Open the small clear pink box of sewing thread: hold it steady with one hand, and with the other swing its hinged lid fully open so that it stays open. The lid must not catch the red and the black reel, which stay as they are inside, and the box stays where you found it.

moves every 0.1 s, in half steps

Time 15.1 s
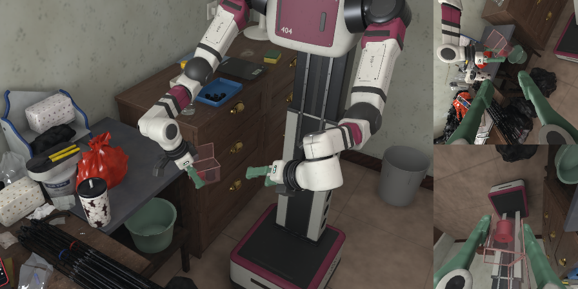C536 R482706495536592516458501591049e485639540 L524668450448556565581556517049e588637466

R458522582502484501500 L500500500500500500540
R460520582502484501500 L502500501500500500540
R462518583500484500500 L502500501500500500533
R462518586500484500500
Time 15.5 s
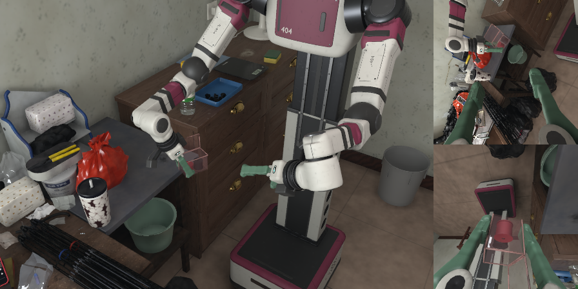C536 R472711514533592520447500585049e482644554 L524668450448556565581556517085e588637466

R462518586501484498500 L500500500
R465518585501486498500
R465516585502486501500
R468516585502484501500
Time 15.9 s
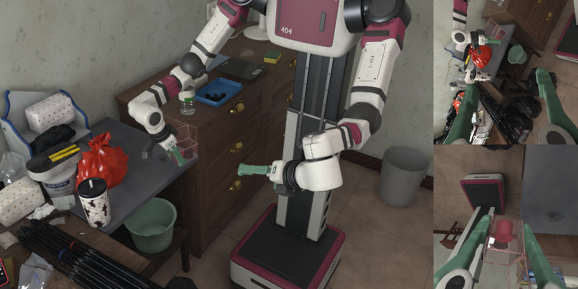C536 R464715533531592524438500578049e480645567 L524668450448556565581556517100e588637466

R468520585500484500500
R468522585500484500500
R470524582502486501500
R474528575502488501500
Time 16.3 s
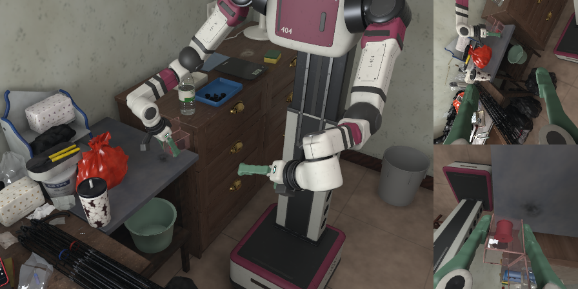C536 R457720552528592528429500570049e478645578 L524668450448556565581556517100e588637466

R478532557500490500500
R483534543500492500500
R489534525
R494532510500498503500
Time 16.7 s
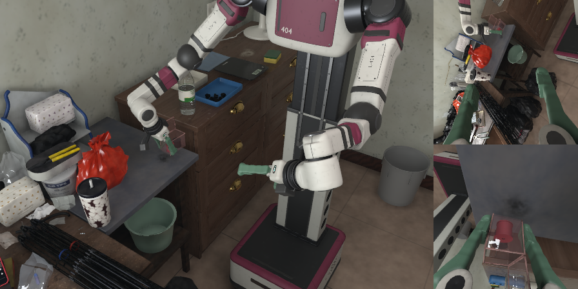C536 R453727562527592529425501566049e477643578 L524668450448556565581556517100e588637466

R497528503
R500522500
R500514500
R500508500
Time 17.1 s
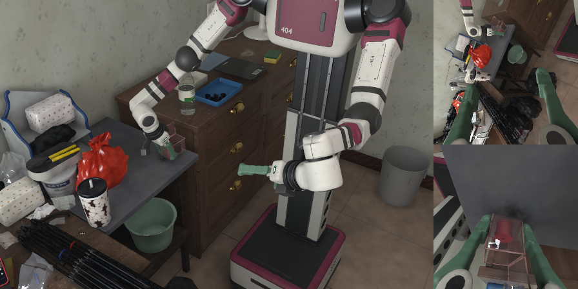C536 R453733562525592530424500566049e476643574 L524668450448556565581556517100e588637466

R500506500
R500504500
hold
hold
